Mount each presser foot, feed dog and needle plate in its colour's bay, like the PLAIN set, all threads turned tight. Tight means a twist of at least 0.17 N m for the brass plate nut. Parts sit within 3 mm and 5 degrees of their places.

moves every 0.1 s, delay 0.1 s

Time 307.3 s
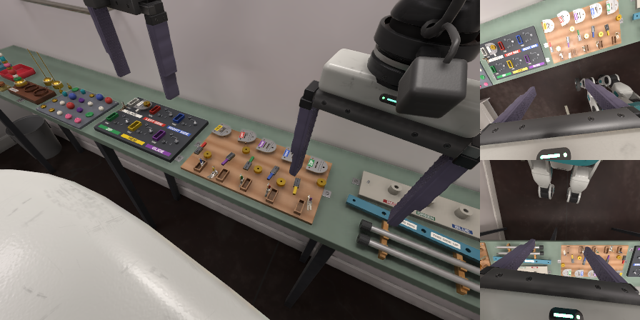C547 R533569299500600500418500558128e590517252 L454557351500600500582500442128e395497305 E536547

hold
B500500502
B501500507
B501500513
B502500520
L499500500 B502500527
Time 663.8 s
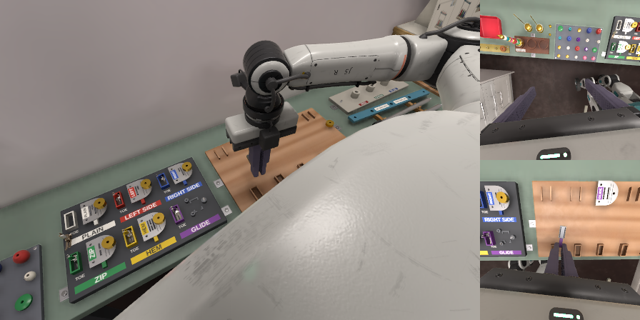C552 R507614328502600500593498537007e580548336 L371555214500600500574500567128e403495146 E458552

R461500468500494495500
R460500468500494495500e434511509
R461500469500495495500e434497506
R464500471500496496500e441486503
R473502478500497498500e457489499
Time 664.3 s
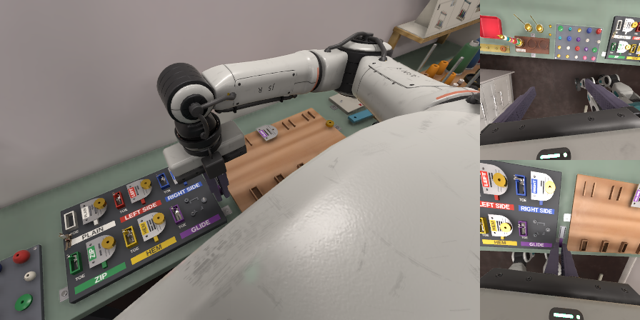C552 R486614311512599500588489546007e545554343 L372555214500600500574500567128e403495146 E458552

R483506486500498499500
R492514493
R497520498499499500500
R499518500
R500512500
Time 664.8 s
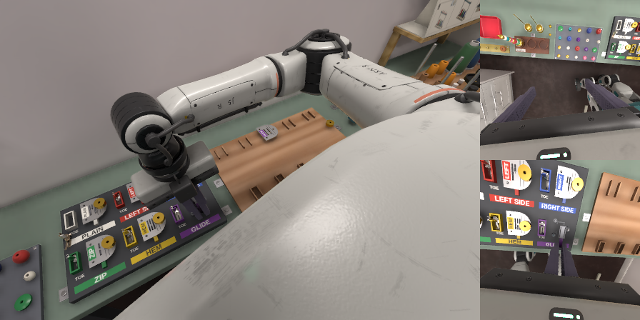C552 R477619304516599501586486549007e532554342 L372555214500600500574500567128e403495146 E458552

R500505500
hold
R500500500
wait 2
R500501500
R499502500499501500500
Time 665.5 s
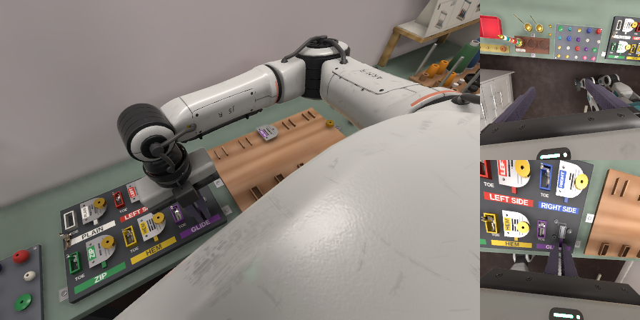C552 R477622304515599501586486549007e532555341 L372555214500600500574500567128e403495146 E458552

R499504500
R500505500499500500500
R500504500
R499502500
R498501501
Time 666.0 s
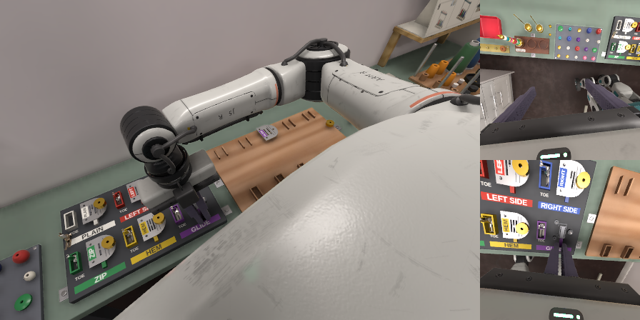C552 R477624304515599499586487549007e533556341 L372555214500600500574500567128e403495146 E458552

R497501501500500501500
R497502501500500505500
R499502500499500509500
R499502500499500510500
R499502500499500510500
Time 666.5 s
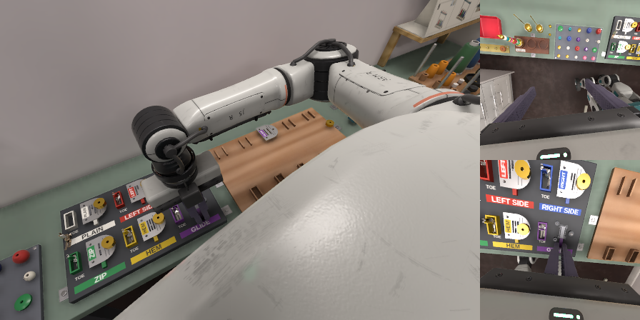C552 R476625305507600498587495549007e536557342 L372555214500600500574500567128e403495146 E458552

R500502500
R501501500500500502500
hold
hold
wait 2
R500500499500500500507
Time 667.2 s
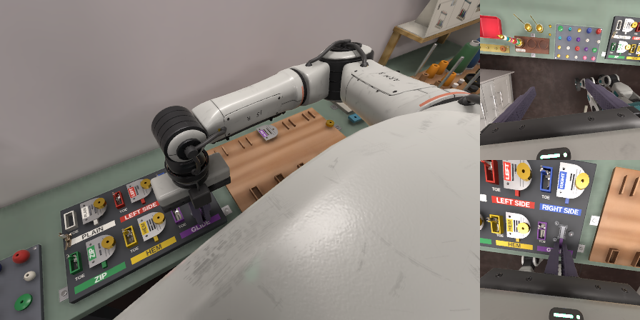C552 R476626305500600498587501549007e543557342 L372555214500600500574500567128e403495146 E458552

hold
hold
hold
hold
hold
R500495500
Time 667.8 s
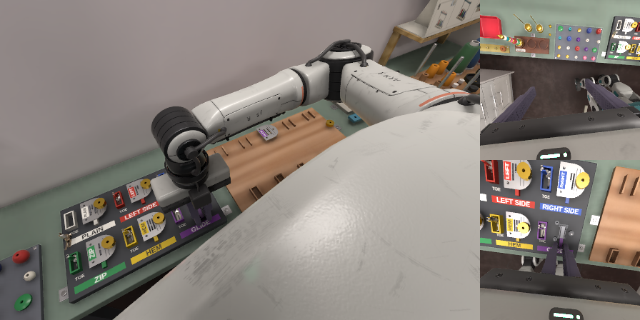C552 R476626305500600498587501549014e543557342 L372555214500600500574500567128e403495146 E458552

R500489501
R501479502500499500500
R503472504500497500540
R509477515500490500540
R516487528500482500540
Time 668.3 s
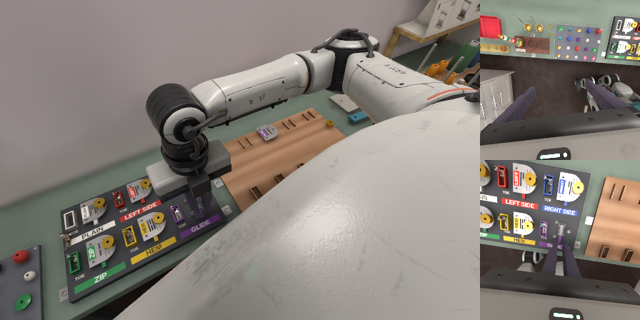C552 R477616306499600498585501553014e543553343 L372555214500600500574500567128e403495146 E458552

R525495542500473499540
R531499551500466499529
R533500556501463500500
R534501557501461501500
R534503558501461500500
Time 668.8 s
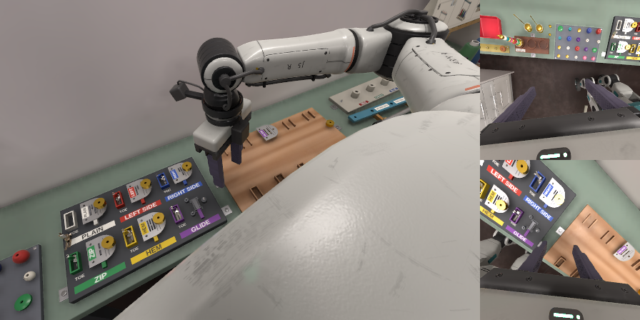C552 R492614332500600499543501590066e564547342 L372555214500600500574500567128e403495146 E458552

R534506558501461500500
R534508558501461500500
R534510556501462500500e517492493
R530511550501465500500
R525509543501471500500
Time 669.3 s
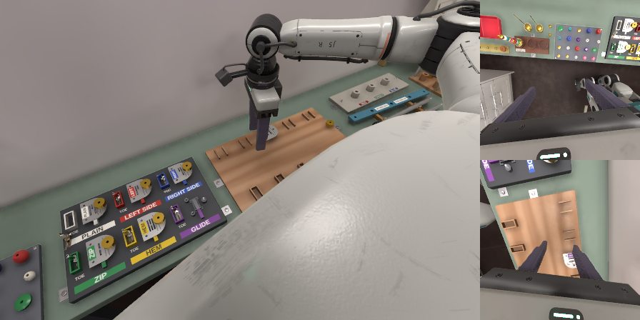C552 R511618363500600499474501597066e580542337 L372555214500600500574500567128e403495146 E458552

R517507528501481500500
R508504514501490500500
R502501505501495500500
R500500501
R500500500
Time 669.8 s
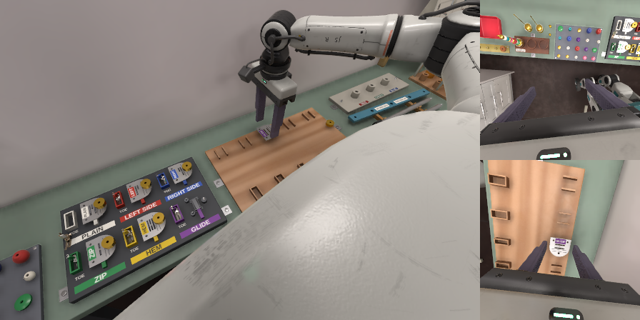C552 R517620373500600500450500587066e582542336 L372555214500600500574500567128e403495146 E458552

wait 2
R500502500
R500505500
R499509500
R500512500
R500510500
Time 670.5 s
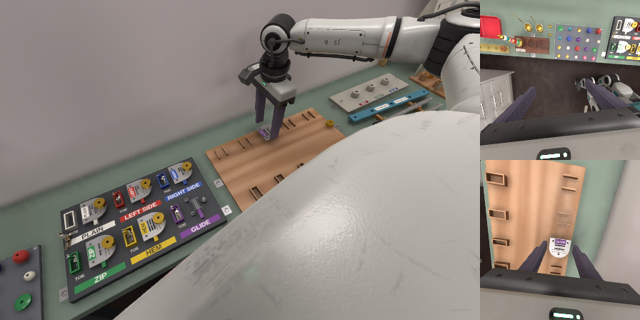C552 R517623373500600501450499587066e582542336 L372555214500600500574500567128e403495146 E458552

R500506500
R500503500
hold
hold
R499500500500500500495
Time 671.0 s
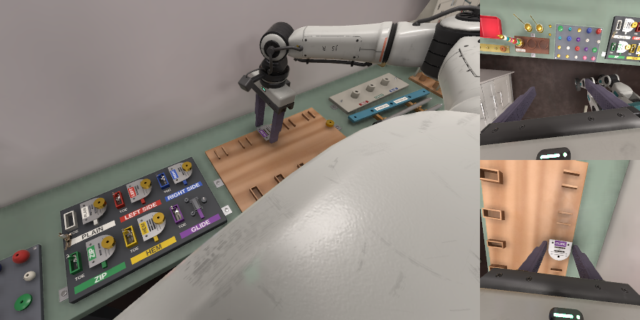C552 R517626373500600501450499587066e581543336 L372555214500600500574500567128e403495146 E458552

hold
R500499500
hold
R500500500500500500495
hold
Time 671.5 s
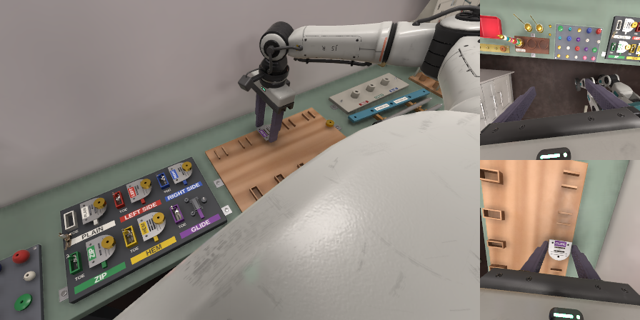C552 R517626373500600501450499587057e581543336 L372555214500600500574500567128e403495146 E458552

R500500500500500500495
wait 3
R498495497
R495489493
R487479483
R478472472
R469477461
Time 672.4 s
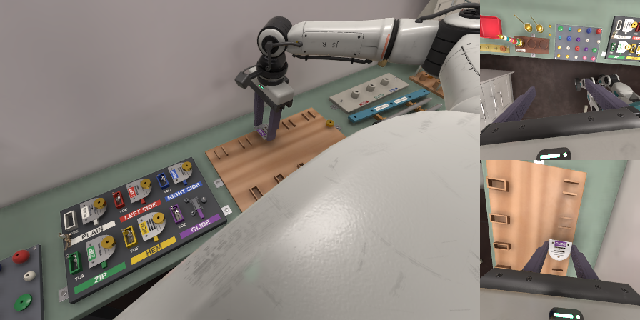C552 R514621369500600501450499587057e581542336 L372555214500600500574500567128e403495146 E458552

R464487454
R462495451
R462498451499500500500e469504511
R462500451
R462500451
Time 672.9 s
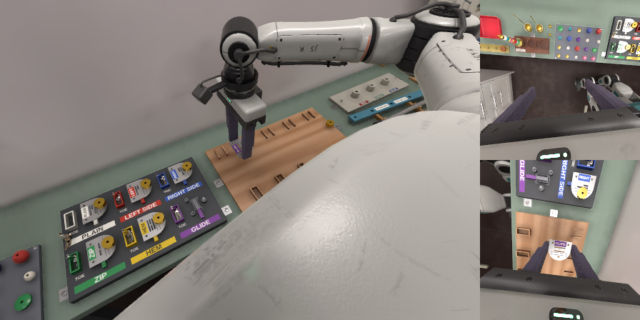C552 R495614345500600501451499587057e570544341 L372555214500600500574500567128e403495146 E458552

R462501451
R463501452
R467501457
R472503464
R482511476e474505498
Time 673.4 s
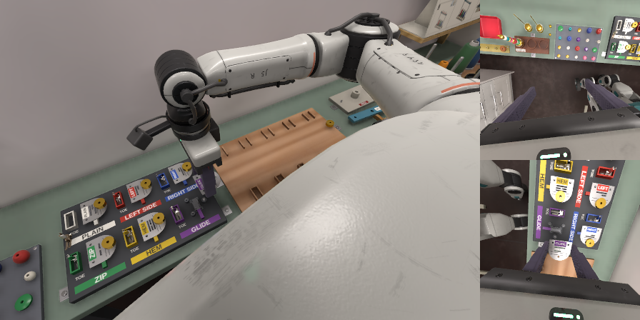C552 R476614320500600501451500587057e546549344 L372555214500600500574500567128e403495146 E458552

R491518488
R496516496
R499511499
R500505500
hold
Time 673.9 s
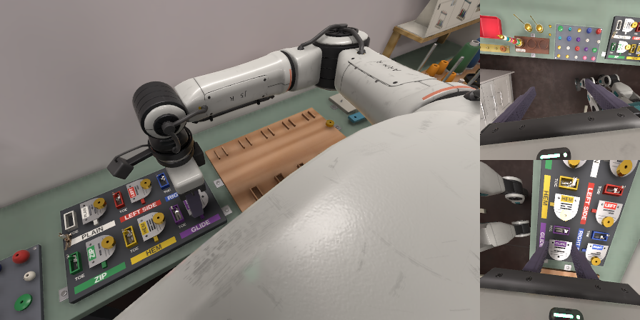C552 R470621313500600500451500587057e539552343 L372555214500600500574500567128e403495146 E458552

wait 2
R500500500
R500501501
R500503501
R500504500
R500504500
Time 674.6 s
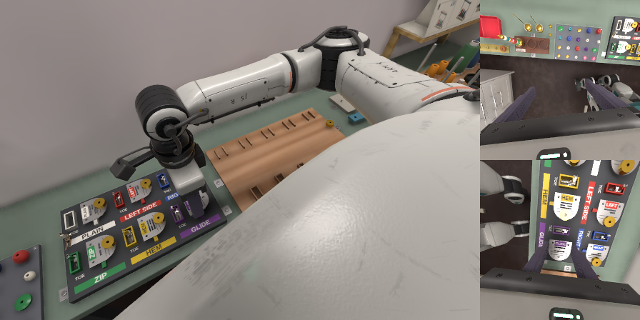C552 R470622313500600500450500587057e539552343 L372555214500600500574500567128e403495146 E458552

R500503500
R500503500
R500503500
R500502500
R500501500
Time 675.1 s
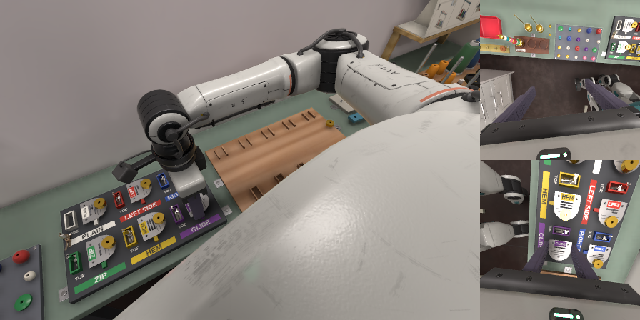C552 R470624313500600500451500587057e539553343 L372555214500600500574500567128e403495146 E458552

R500501500
hold
hold
R500500500500500500510
R500500500500500500507
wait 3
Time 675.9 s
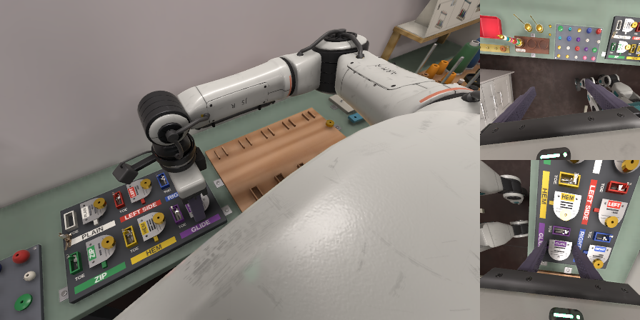C552 R470624313500600500450500587067e539553343 L372555214500600500574500567128e403495146 E458552

hold
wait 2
R500495500
R500489500
R503480502
R508474506500500500469
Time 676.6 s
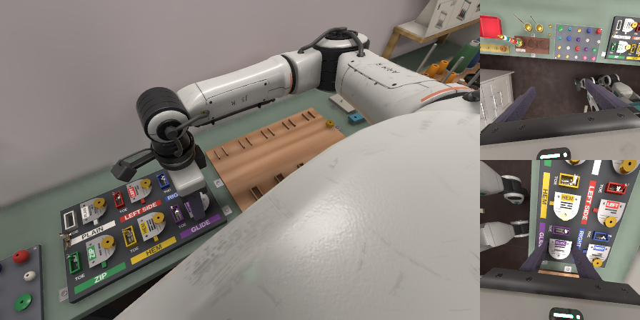C552 R470622313500600500451500587064e539552343 L372555214500600500574500567128e403495146 E458552

R520480515500501500500
R533491523
R543497531500502500500
R549500535
R551500536500502499500
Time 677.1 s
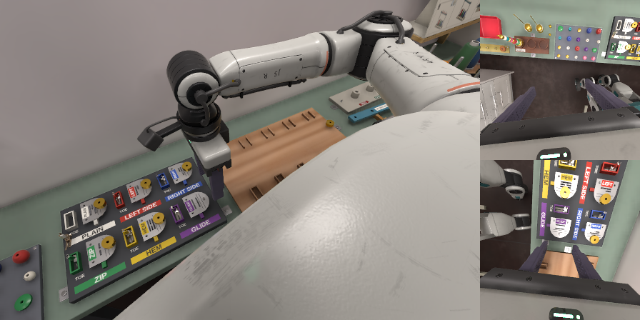C552 R484614323499600501452499588064e556547344 L372555214500600500574500567128e403495146 E458552

R551500537
R551500537500502499500
R551501537
R550500537500502500500
R551500537
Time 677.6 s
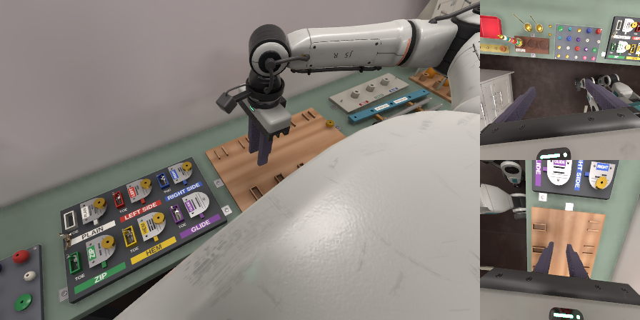C552 R511614343500600500455500589033e586541334 L372555214500600500574500567128e403495146 E458552

R551500537500502499500
R551501537
R551503537501502499500
R550505536501502500500
R550508537
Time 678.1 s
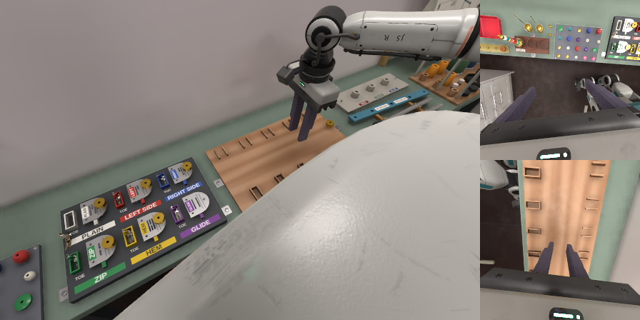C552 R539615363500600500458500591033e601535322 L372555214500600500574500567128e403495146 E458552

R550510536500501500500
R545510533500502499500
R538510527
R524507518
R512504509
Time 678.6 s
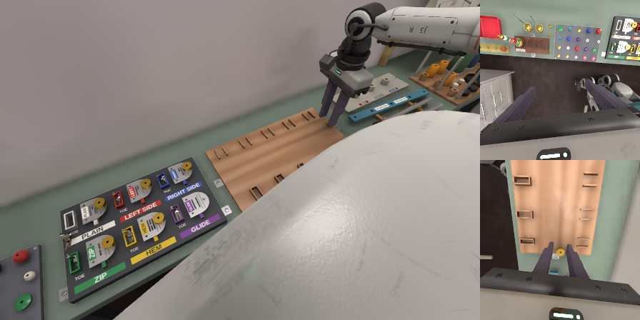C552 R564620381500600499461501592033e603534320 L372555214500600500574500567128e403495146 E458552

R504501503
hold
R500500500
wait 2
R500501500
R500503500
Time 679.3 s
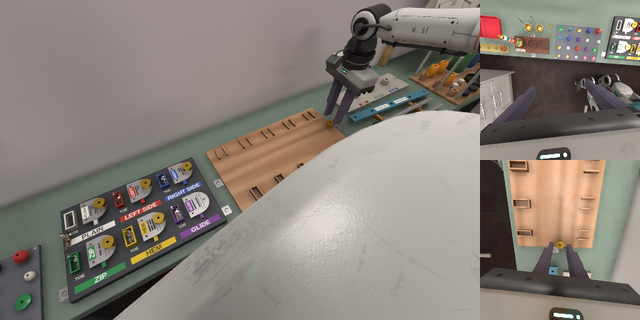C552 R568621383500600500461500592033e603534320 L372555214500600500574500567128e403495146 E458552

R500507500
R500510500
R500512500
R500512500
R500508500
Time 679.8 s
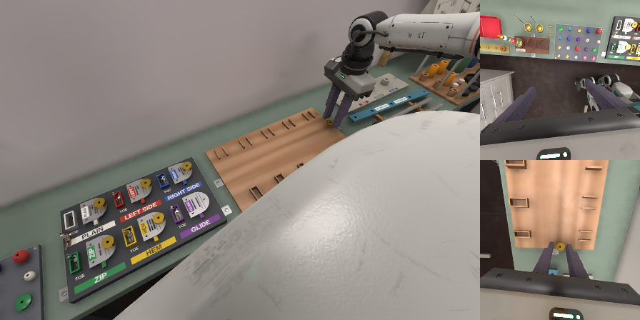C552 R568625383500600500460500592033e603535321 L372555214500600500574500567128e403495146 E458552

R500504500
hold
hold
R500500500500501500495
hold
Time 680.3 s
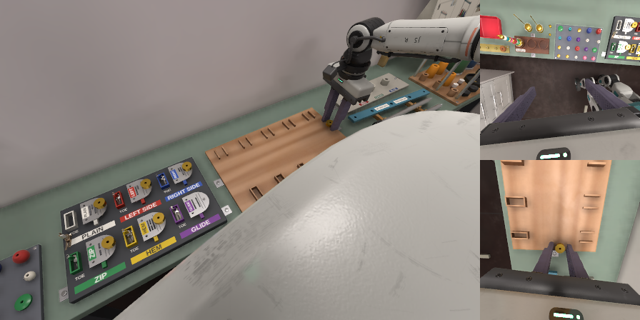C552 R568627383500600500461500592033e602535321 L372555214500600500574500567128e403495146 E458552

hold
hold
R500500500500500500495
hold
R500500500500500500495
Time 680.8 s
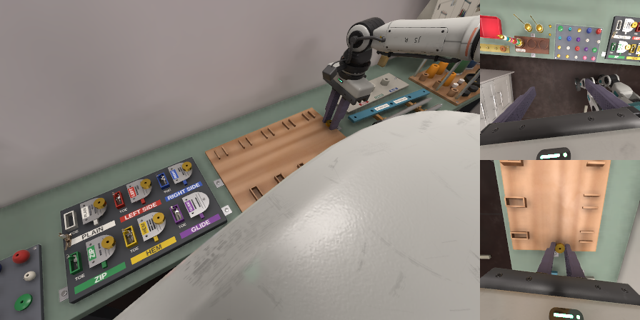C552 R568627383500600500461500592024e602535321 L372555214500600500574500567128e403495146 E458552

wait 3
R500495500
R499489500500499500500
R495478496500495500500
R488469491500488500500
R474472481500476500500
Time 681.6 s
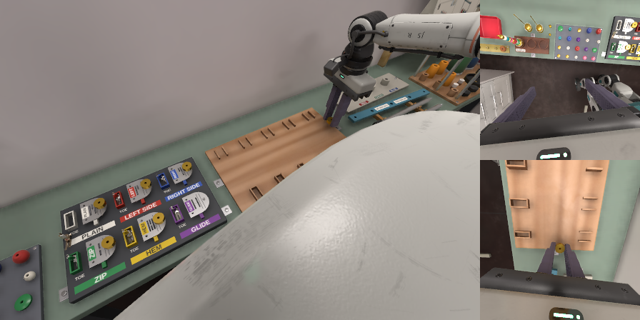C552 R567622383500600500458500591024e603534320 L372555214500600500574500567128e403495146 E458552

R461481471500464500500
R452491465499456500500
R448497462499452500500
R446500461499450500500
R446501461499450500500
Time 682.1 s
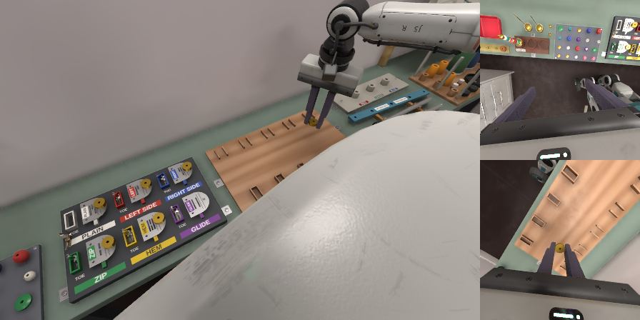C552 R546613367500600501410500544024e603533320 L372555214500600500574500567128e403495146 E458552

R446501461499451501500
R447500460499451501500
R447500461500451500500e466514525
R446500461500451500500
R446499461499451500500
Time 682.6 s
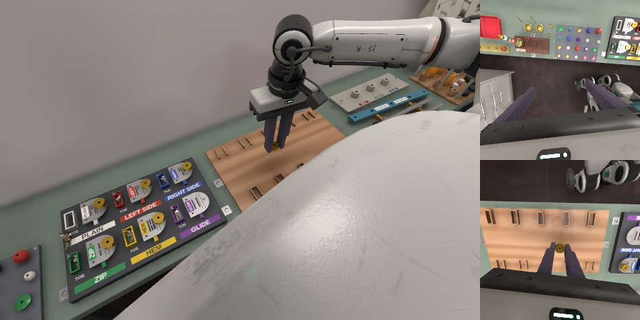C552 R516613346500600501412500453024e590541331 L372555214500600500574500567128e403495146 E458552

R447500461499451500500
R447500461500451501500
R448500462500452501500
R454501467499457501500
R463503473499465500500
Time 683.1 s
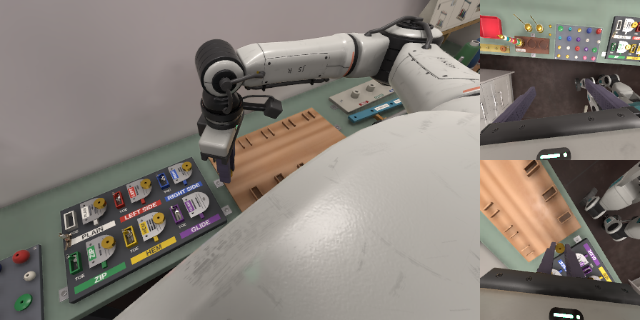C552 R487613324500600501485501401024e560549342 L372555214500600500574500567128e403495146 E458552

R477511483500478501500
R489517491500490501500
R496516497
R499511500500499500500
R500506500
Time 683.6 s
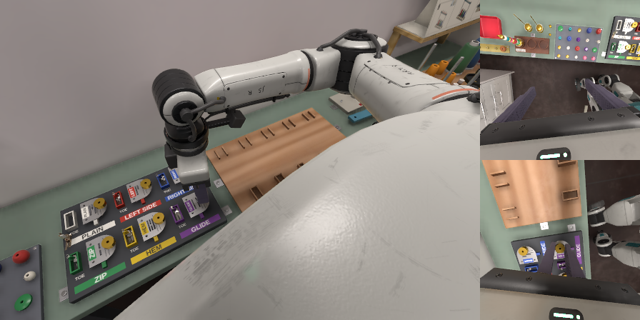C552 R476619316500600500521500402024e547554343 L372555214500600500574500567128e403495146 E458552

hold
hold
hold
R500500501500502501500
R500501501500503501500
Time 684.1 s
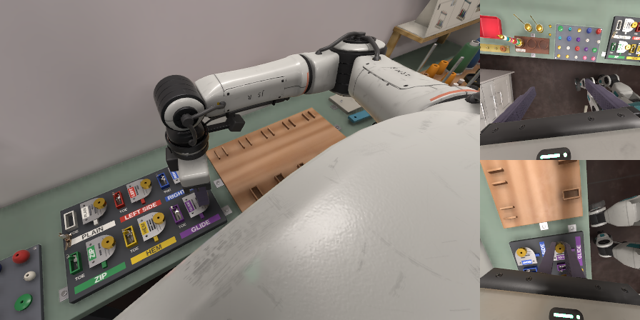C552 R476621316500600500521500402024e547555343 L372555214500600500574500567128e403495146 E458552

R500502500500502501500
R500503500
R500503500
R500503500
R500502500
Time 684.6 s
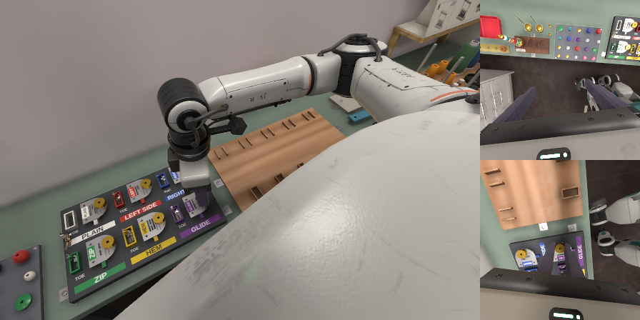C552 R476622316498600500519500402024e548555343 L372555214500600500574500567128e403495146 E458552

R500501500
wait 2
R500501500500525500500
R500501500500550500500
R500501500500560500500
R500501500500561500500
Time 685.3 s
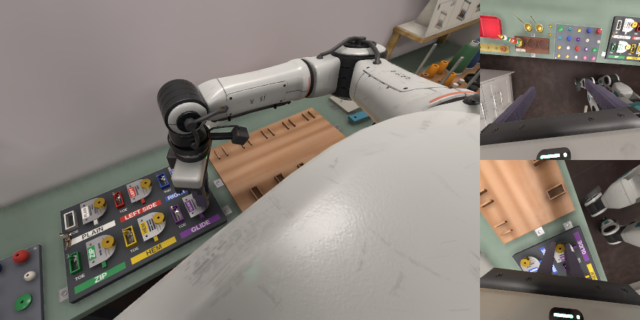C552 R476622316499600500483500401024e547557342 L372555214500600500574500567128e403495146 E458552

R500501500500560500500
R500501500500560500500
R500501500500561500500
R500501500500561500500
R500501500500560500500
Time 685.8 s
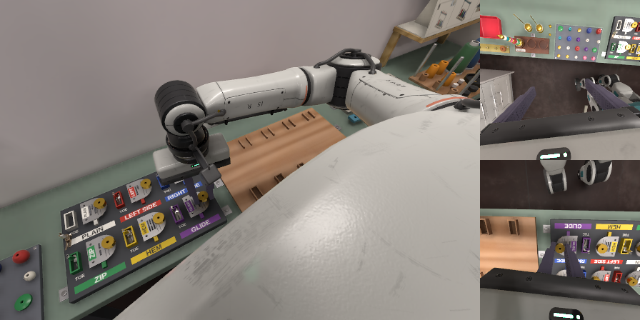C552 R476622316500600501404500473024e547561341 L372555214500600500574500567128e403495146 E458552

R500501500500560500500
R500501500500560500500
R500501500500560500500
R499501500500560500500
R499501500500560500500e500505498
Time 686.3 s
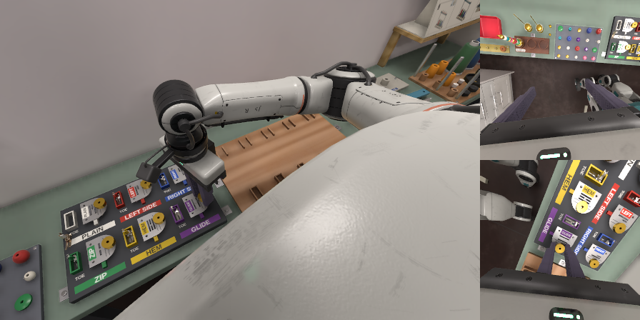C552 R476622316501600501434500575024e546566339 L372555214500600500574500567128e403495146 E458552

R499501500500560500500e500497501
R499501500501560500500
R499501500501560500500
R499501500500560500500e503500501
R499501501500560500500
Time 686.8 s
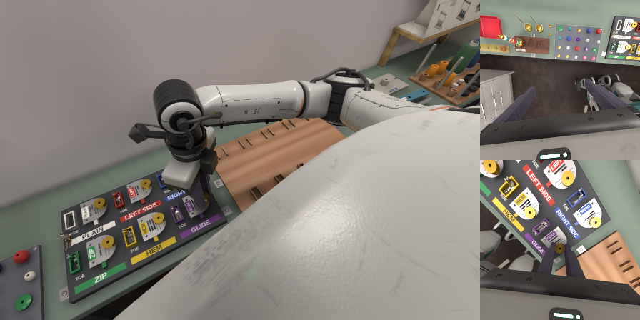C552 R476622316501600499539500592024e546569338 L372555214500600500574500567128e403495146 E458552

R500501501501560500500
R499501501501560500500e502500500
R500501501500560500500
R500501501500560500500
R500501501500560500500
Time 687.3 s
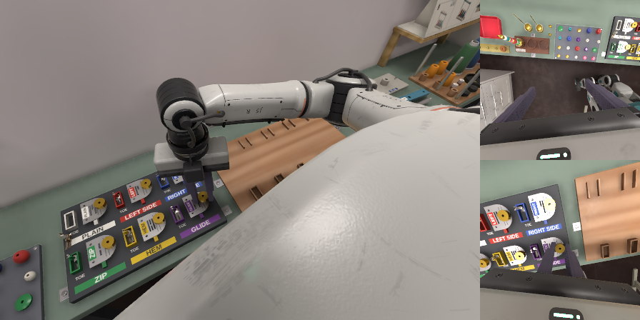C552 R476622316500600498600500504024e547569338 L371555214500600500574500567128e403495146 E458552

R500501501500560500500
R500501501500556500500e499509495
R500501501500535500500
R500501501500513500500
hold
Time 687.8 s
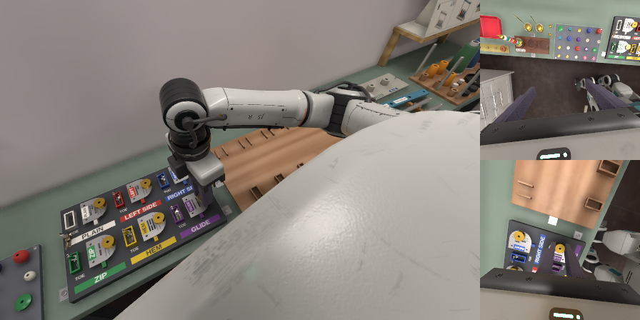C552 R476622316498600499560500420024e548573335 L372555214500600500574500567128e403495146 E458552

hold
R500501501500500499510
R500501501500500500506
R500501501500499500500
hold
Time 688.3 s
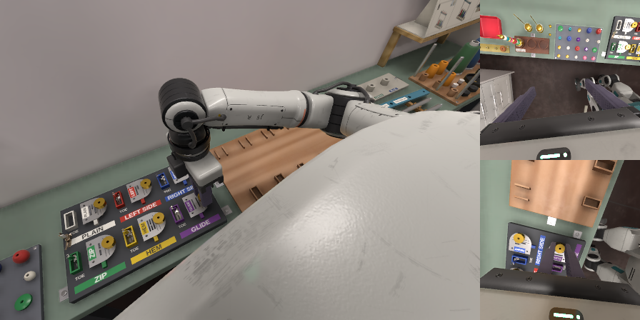C552 R476622316499600499558500419024e548574335 L371555214500600500574500567128e403495146 E458552

hold
hold
R500500499500496500500
R500500499500475500500
R500500500500453500500
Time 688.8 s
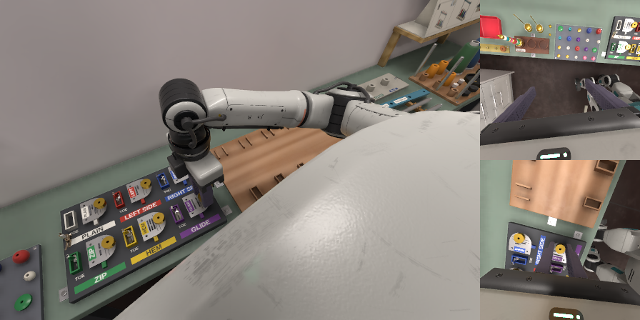C552 R476623316499600499560500420030e547573335 L372555214500600500574500567128e403495146 E458552

R500499501500443500500
R500500500500440500500
R500500499500440500500
R500499500500440500500
R500499500500440500500
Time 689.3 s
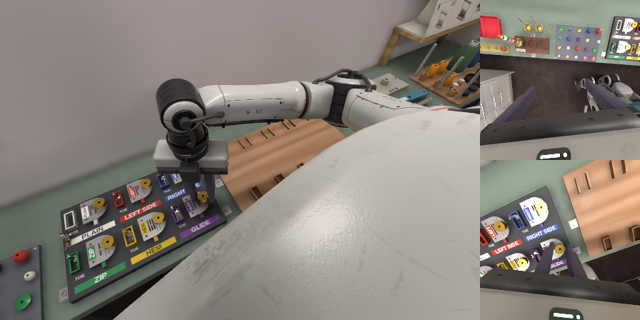C552 R476623316501600499600500509030e547568338 L372555214500600500574500567128e403495146 E458552

R500500500500440500500
R500500500500441500500
R500499500499441500500
R500499500499440500500
R500500500500440500500
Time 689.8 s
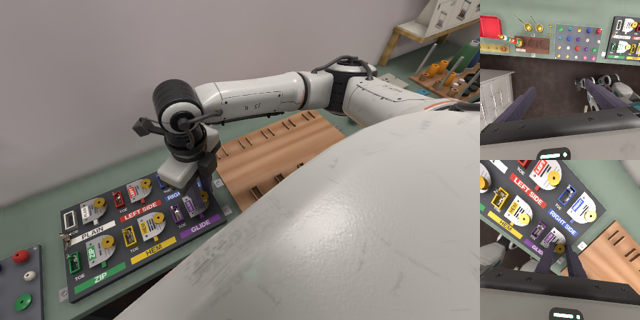C552 R476622316502600500535500594030e546563340 L372555214500600500574500567128e403495146 E458552

R500500500500440500500
R500499500500440500500
R500500500499440500500
R500500500499440500500
R500500501500441500500
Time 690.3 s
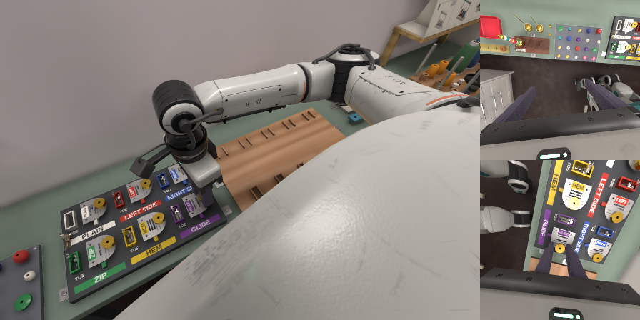C552 R476622316501600501431500572030e546558342 L372555214500600500574500567128e403495146 E458552

R500500500500441500500
R500500500500440500500
R499500500500440500500
R500500500500440500500
R500500500500440500500e500491502
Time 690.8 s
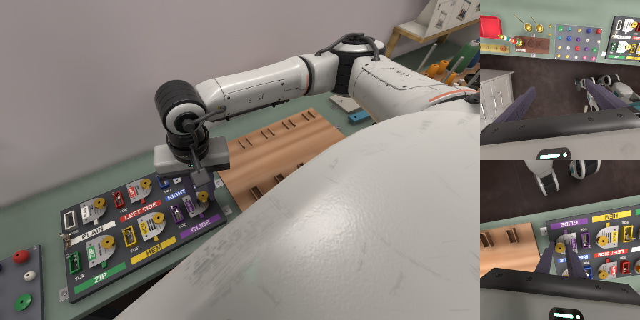C552 R476622316499600501405500469030e546554343 L372555214500600500574500567128e403495146 E458552

R500500500500440500500
R500500500500440500500
R500500499500441500500
R500500500500445500495
R500500500500465500500
